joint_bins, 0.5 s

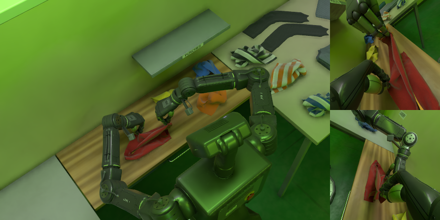R joints 75 46 -79 110 82 -57 -2, 450 -80 938, -1 0 -100, 42 91 0, 0, tips 15 41 125, 23 50 125, 6 46 125, -11 43 56, -22 42 51. L joints 53 16 -47 72 75 -76 -49, 531 21 854, 0 -3 -100, -9 100 -3, 0, tips 15 -37 125, 24 -49 125, 7 -49 126, -10 -43 56, -22 -42 51. Torso joints 417. Base. Camera -325 439 2433, 46 -31 -83, -62 -79 -5

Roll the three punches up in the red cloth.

128 128 128 128 128 128 128 0 128 128 128 128 128 128 128 128 128 128 128 128 128 128 128 130 132 130 136 130 122 133 0 128 128 128 128 128 128 128 128 128 128 128 128 128 128 128 128 128 128 128
